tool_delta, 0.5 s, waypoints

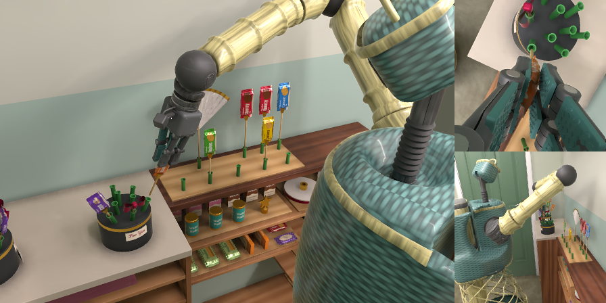R -124 569 847, -31 95 2, -60 -21 78, 11. Camera 815, 2 54 84, 100 -4 0

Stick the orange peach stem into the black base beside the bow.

R501499518500500500497
